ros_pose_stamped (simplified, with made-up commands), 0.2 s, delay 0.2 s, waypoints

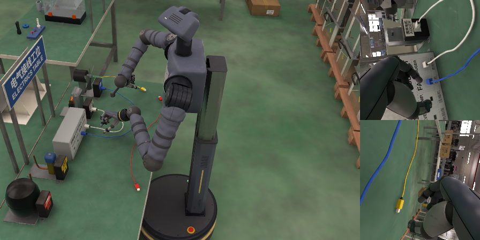R 304 -439 86, -67 -37 -65, 49 -87 0, 23, tips 16 20 124, 15 74 125, 6 43 74, -10 40 66, -21 39 60. L 441 -5 112, 66 33 -67, -45 89 0, 23, tips 16 -21 124, 15 -73 126, 7 -44 74, -10 -40 66, -22 -39 59. Base. Camera 158 1471 1481, -6 -75 -66, -100 2 7
right_pose: {position: {x: 0.3035, y: -0.4388, z: 0.0863}, orientation: {x: 0.878, y: 0.229, z: -0.407, w: 0.106}}
right_gripper: {position: 0.0232}
right_thumb: {thumb_x: 0.0155, thumb_y: 0.0203, thumb_z: 0.1245}
right_index: {index_x: 0.0150, index_y: 0.0737, index_z: 0.1250}
right_middle: {middle_x: 0.0058, middle_y: 0.0434, middle_z: 0.0744}
right_ring: {ring_x: -0.0098, ring_y: 0.0404, ring_z: 0.0662}
right_little: {little_x: -0.0210, little_y: 0.0388, little_z: 0.0598}
left_pose: {position: {x: 0.4414, y: -0.0050, z: 0.1118}, orientation: {x: -0.209, y: 0.891, z: 0.095, w: 0.393}}
left_gripper: {position: 0.0231}
left_thumb: {thumb_x: 0.0156, thumb_y: -0.0205, thumb_z: 0.1244}
left_index: {index_x: 0.0154, index_y: -0.0733, index_z: 0.1256}
left_middle: {middle_x: 0.0066, middle_y: -0.0439, middle_z: 0.0737}
left_ring: {ring_x: -0.0097, ring_y: -0.0399, ring_z: 0.0658}
left_little: {little_x: -0.0217, little_y: -0.0394, little_z: 0.0593}
base: {forward: 0.0000, left: 0.0000, turn_left: 0.000}

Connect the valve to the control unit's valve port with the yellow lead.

right_pose: {position: {x: 0.2922, y: -0.4604, z: 0.0784}, orientation: {x: 0.902, y: 0.091, z: -0.419, w: 0.043}}
right_gripper: {position: 0.0243}
right_thumb: {thumb_x: 0.0154, thumb_y: 0.0204, thumb_z: 0.1245}
right_index: {index_x: 0.0149, index_y: 0.0736, index_z: 0.1249}
right_middle: {middle_x: 0.0057, middle_y: 0.0434, middle_z: 0.0746}
right_ring: {ring_x: -0.0099, ring_y: 0.0405, ring_z: 0.0656}
right_little: {little_x: -0.0207, little_y: 0.0387, little_z: 0.0597}
left_pose: {position: {x: 0.4273, y: -0.0036, z: 0.1136}, orientation: {x: -0.251, y: 0.877, z: 0.117, w: 0.392}}
left_gripper: {position: 0.0234}
left_thumb: {thumb_x: 0.0156, thumb_y: -0.0203, thumb_z: 0.1246}
left_middle: {middle_x: 0.0066, middle_y: -0.0434, middle_z: 0.0735}
left_little: {little_x: -0.0214, little_y: -0.0394, little_z: 0.0587}
base: {forward: 0.0009, left: 0.0000, turn_left: 0.001}
